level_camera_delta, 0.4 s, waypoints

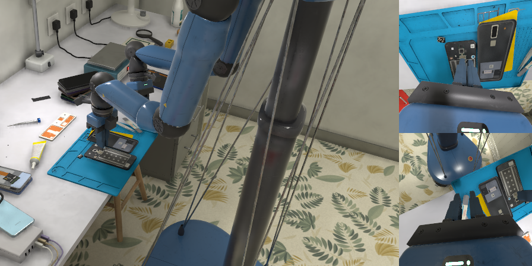R -80 915 1324, 22 88 -42, -52 -26 -81, 22. L -201 942 1180, 0 100 0, 56 0 83, 6. Base. Camera 989, 8 59 80, 99 -13 0

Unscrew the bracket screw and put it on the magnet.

R500500500 L500501499500488500494 B500500500
